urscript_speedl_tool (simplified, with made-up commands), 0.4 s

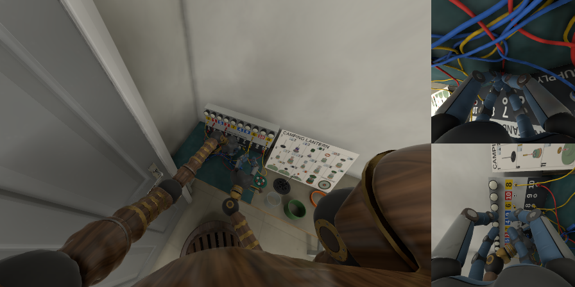R 194 731 405, 44 0 90, -64 70 31, 36, tips 0 -28 179, 28 0 179, 0 27 179, -28 0 179. L 160 920 608, 54 81 24, -81 42 42, 0, tips 0 9 179, 16 -2 179, 3 -7 178, -10 -1 180. Base. Head -10 54. Camera 946, 0 81 58, 100 0 0

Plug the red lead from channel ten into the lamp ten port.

right: speedl(in_tool([0.000, 0.000, 0.000, 0.00, 0.00, 0.00]), a=5)
right: rq_move(209)
right: set_thumb([0.000, 0.000, 0.000])
right: set_index([0.000, 0.000, 0.000])
right: set_middle([0.000, 0.000, 0.000])
right: set_ring([0.000, 0.000, 0.000])
left: speedl(in_tool([-0.016, -0.015, -0.030, 0.00, 0.00, 0.00]), a=5)
left: rq_move(255)
left: set_thumb([0.000, 0.000, 0.000])
left: set_index([0.000, 0.000, 0.000])
left: set_middle([0.000, 0.000, 0.000])
left: set_ring([0.000, 0.000, 0.000])
set_base([0.000, 0.000, 0.000])
set_head([0.00, 0.00])
